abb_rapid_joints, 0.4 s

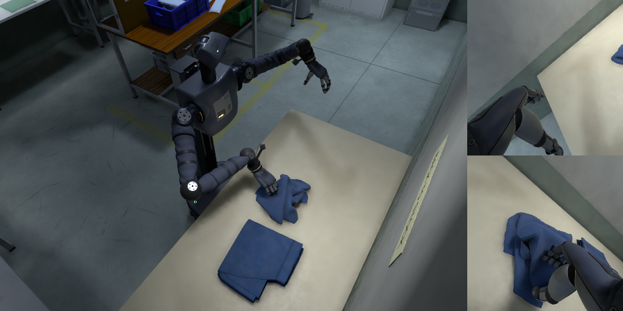R joints 68 45 -90 124 -148 80 -96, 475 -124 852, 0 0 -100, 100 2 0, 56, tips 15 11 125, 21 83 126, 4 82 126, -13 83 122, -28 86 110. L joints 16 75 22 124 78 -98 28, 415 403 1100, 0 0 -100, -100 0 0, 96, tips 15 12 123, 21 -106 124, 4 -106 125, -13 -107 122, -28 -104 102. Torso joints 666. Base. Camera 931 -851 2147, -43 47 -77, 79 61 -7
T_ROB_R: MoveAbsJ [68.3,44.6,-90.1,124.4,-148.4,80.4,-96.3], vmax, fine, tool0;
T_ROB_R: g_MoveTo 56.4;
T_ROB_R: Set_thumb [14.8,11.1,124.8];
T_ROB_R: Set_index [21.2,82.6,125.7];
T_ROB_R: Set_middle [3.8,82.4,125.6];
T_ROB_R: Set_ring [-12.7,82.8,121.9];
T_ROB_R: Set_little [-27.8,86.1,109.8];
T_ROB_L: MoveAbsJ [16.2,74.7,21.5,124.4,78.2,-98.0,28.0], vmax, fine, tool0;
T_ROB_L: g_MoveTo 96.0;
T_ROB_L: Set_thumb [15.0,12.0,123.1];
T_ROB_L: Set_index [21.1,-105.6,124.2];
T_ROB_L: Set_middle [4.0,-106.2,125.3];
T_ROB_L: Set_ring [-12.6,-106.9,121.5];
T_ROB_L: Set_little [-28.2,-104.4,102.2];
Set_torso [666.3];
Set_base [0.0,0.0,0.0];

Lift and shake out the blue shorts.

T_ROB_R: MoveAbsJ [67.8,44.8,-90.4,124.3,-149.1,80.0,-96.1], vmax, fine, tool0;
T_ROB_R: g_MoveTo 62.2;
T_ROB_R: Set_thumb [14.9,7.8,124.7];
T_ROB_R: Set_index [21.2,85.4,125.6];
T_ROB_R: Set_middle [3.8,85.0,125.6];
T_ROB_R: Set_ring [-12.7,85.6,121.8];
T_ROB_R: Set_little [-27.5,87.9,109.6];
